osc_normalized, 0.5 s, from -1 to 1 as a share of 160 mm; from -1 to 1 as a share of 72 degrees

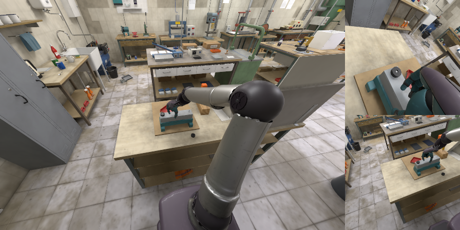R 579 32 169, -2 0 -100, 84 54 -2, 25, tips 15 19 124, 15 75 126, 6 43 74, -10 41 66, -21 39 59. Base. Camera 23 138 708, 71 -14 -69, -19 -98 0

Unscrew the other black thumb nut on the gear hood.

[0.164, 0.271, 0.027, -0.002, -0.004, -0.126, 0.48, 0.000, 0.000, 0.000, 0.000, 0.000, 0.000, 0.000, 0.000, 0.000, 0.000, 0.000, 0.000, 0.000, 0.000, 0.000, 0.000, 0.000, 0.000]
